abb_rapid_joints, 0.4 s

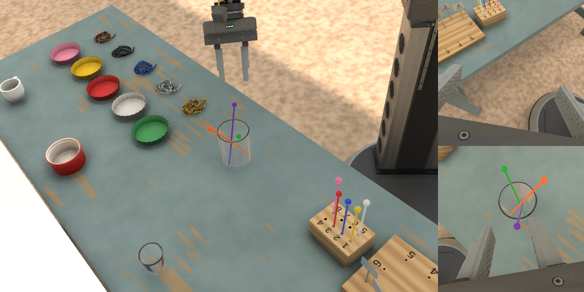R joints 66 122 -70 134 -51 2 -81, 290 -562 205, 51 4 -86, 14 -99 4, 40. L joints 85 35 -63 126 -65 5 -90, 444 29 288, 7 -73 -68, -99 3 -14, 110. Torso joints 735. Camera 1066 -449 834, -66 -15 -73, -9 99 -12
T_ROB_R: MoveAbsJ [65.7,122.1,-69.7,134.3,-50.5,2.1,-80.6], vmax, fine, tool0;
T_ROB_R: g_MoveTo 40.0;
T_ROB_L: MoveAbsJ [85.4,34.7,-63.1,125.8,-64.6,4.6,-90.3], vmax, fine, tool0;
T_ROB_L: g_MoveTo 110.0;
Set_torso [735.4];

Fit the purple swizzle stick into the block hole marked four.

T_ROB_R: MoveAbsJ [66.0,119.2,-77.0,132.1,-49.5,-1.6,-85.4], vmax, fine, tool0;
T_ROB_L: MoveAbsJ [85.3,34.8,-63.1,125.9,-64.6,4.5,-90.3], vmax, fine, tool0;
